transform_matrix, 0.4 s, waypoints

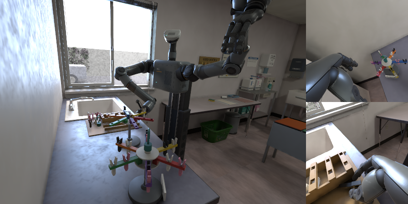R 311 -144 28, 51 -50 -70, -83 -50 -24, 11, tips 17 27 124, 25 65 125, 6 44 75, -13 40 66. L 441 606 580, 0 0 -100, -100 0 0, 96, tips 17 13 122, 29 -106 123, 6 -107 125, -18 -107 121. Base. Camera 1023 818 535, -67 -69 -28, -73 68 6
right matrix: 0.226 -0.832 0.507 0.311 -0.704 -0.499 -0.504 -0.144 0.673 -0.243 -0.699 0.028; gripper: 0.011; thumb: 0.017 0.027 0.124; index: 0.025 0.065 0.125; middle: 0.006 0.044 0.075; ring: -0.013 0.040 0.066
left matrix: 0.001 -1.000 0.000 0.441 -1.000 -0.001 0.000 0.606 0.000 0.000 -1.000 0.580; gripper: 0.096; thumb: 0.017 0.013 0.122; index: 0.029 -0.106 0.123; middle: 0.006 -0.107 0.125; ring: -0.018 -0.107 0.121
base: 0.000 0.000 0.000

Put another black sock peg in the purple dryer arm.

right matrix: 0.227 -0.831 0.507 0.312 -0.706 -0.499 -0.503 -0.144 0.671 -0.244 -0.700 0.027; gripper: 0.002; thumb: 0.017 0.033 0.124; index: 0.025 0.060 0.125; middle: 0.006 0.044 0.074; ring: -0.013 0.040 0.067
left matrix: 0.001 -1.000 0.000 0.441 -1.000 -0.001 -0.001 0.606 0.001 0.000 -1.000 0.580
